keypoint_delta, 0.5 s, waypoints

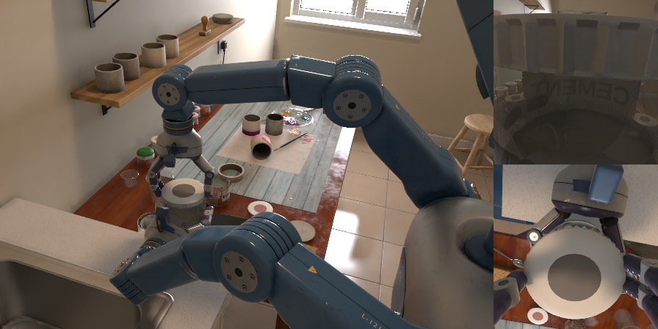R -111 532 730, 2 100 0, -100 2 8, 89, tips 0 -55 146, 12 50 147, -12 51 147. L -102 603 761, 32 0 95, 95 0 -32, 66, tips 0 49 144, 12 -34 146, -12 -35 146. Camera 832, 3 53 84, 100 -5 0

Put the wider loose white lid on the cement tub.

R501500504420501415576500574t500525499i500481499m500480499 L500499499485501506514500496t500475498i500521495m500521496
